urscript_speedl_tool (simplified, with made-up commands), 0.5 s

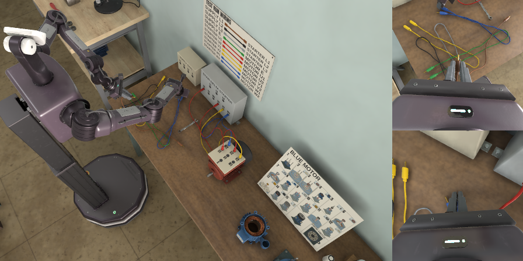R -85 1500 1095, 16 88 45, 94 0 -33, 2. L -379 1366 981, 56 83 3, 5 0 -100, 11. Base. Camera 1520, 0 87 49, 100 0 0

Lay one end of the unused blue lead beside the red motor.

right: speedl(in_tool([0.004, 0.025, -0.152, -0.17, -0.01, 0.31]), a=5)
right: rq_move(255)
left: speedl(in_tool([0.000, 0.000, 0.000, 0.00, 0.00, 0.00]), a=5)
left: rq_move(254)
set_base([0.000, 0.000, 0.000])
